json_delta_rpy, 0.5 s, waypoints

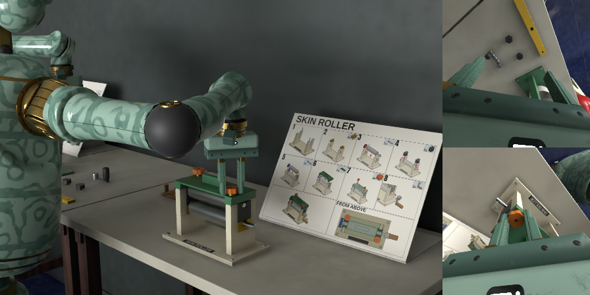R 380 -431 163, 1 0 -100, -83 56 -1, 28. L 400 298 233, 0 -1 -100, -71 70 -1, 110. Base. Camera -495 -1299 547, 68 70 -23, 71 -70 -1

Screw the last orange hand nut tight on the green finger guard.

{"right": {"position": {"x": -0.8, "y": -0.1, "z": 0.5}, "rotation": {"roll": 0.2, "pitch": 0.1, "yaw": -30.5}, "grip": 0.35}, "left": {"position": {"x": -0.1, "y": 0.2, "z": 0.0}}, "base": {"forward": 0.0, "left": 0.1, "turn_left": 0.0}}
